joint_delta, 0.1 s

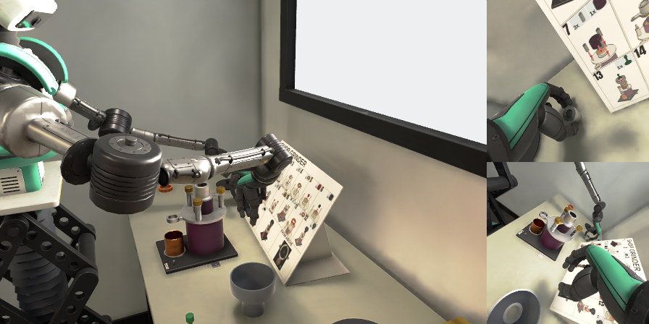R joints 64 53 -74 81 110 -68 -72, 484 -209 202, 0 0 -100, 0 100 0, 30, tips 15 24 124, 24 69 125, 6 70 125, -10 40 66, -22 39 59. L joints 44 19 -42 45 29 -40 20, 637 232 42, 0 0 -100, -100 0 0, 39, tips 15 -20 124, 24 -73 125, 6 -74 125, -10 -40 66, -22 -39 60. Torso joints 369. Base. Camera 172 -972 651, 34 87 -35, 93 -37 -2

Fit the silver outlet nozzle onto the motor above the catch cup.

R500500500500500500500499t500500500i500500500m500500500r500500500l500500500 L500500500500500500500493t500497500i500505500m500504500r500500500l500500500 B500500500
